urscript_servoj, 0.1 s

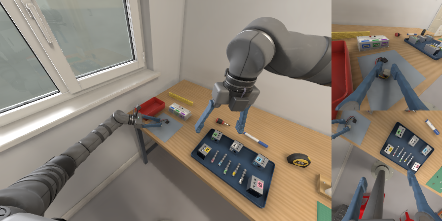R joints 107 37 -84 119 -111 121 -146, 399 -115 314, 0 0 -100, 15 -99 0, 124. L joints 33 35 -35 72 -87 61 -94, 647 156 32, 37 -85 -38, -92 -40 0, 27. Camera 103 14 634, 74 13 -66, 17 -99 0
servoj([1.8634, 0.6511, -1.4586, 2.0798, -1.9437, 2.1063, -2.5425]) # right
rq_move(0) # right
servoj([0.5718, 0.6077, -0.6143, 1.2499, -1.5198, 1.0733, -1.6325]) # left
rq_move(199) # left

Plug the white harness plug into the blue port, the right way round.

servoj([0.6611, 0.5757, -0.6716, 1.0779, -1.4837, 1.2633, -1.8583]) # left
